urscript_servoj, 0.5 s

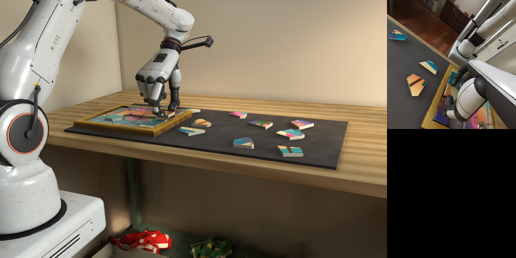R joints 6 33 78 -51 135 128, 545 -76 36, 0 0 -100, -100 8 0, 19, tips 24 38 155, 25 93 157, 9 64 89, -14 61 80, -31 60 72. Torso joints 358. Camera -385 -569 309, 88 38 -29, 39 -92 -3
servoj([0.1055, 0.5700, 1.3611, -0.8977, 2.3586, 2.2353])
rq_move(219)
set_thumb([0.024, 0.038, 0.155])
set_index([0.025, 0.093, 0.157])
set_middle([0.009, 0.064, 0.089])
set_ring([-0.014, 0.061, 0.080])
set_little([-0.031, 0.060, 0.072])
set_torso([0.358])

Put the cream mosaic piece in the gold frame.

servoj([0.1103, 0.5846, 1.3620, -0.8829, 2.3436, 2.2439])
rq_move(247)
set_thumb([0.024, 0.040, 0.154])
set_index([0.025, 0.091, 0.156])
set_middle([0.009, 0.064, 0.090])
set_little([-0.030, 0.059, 0.072])
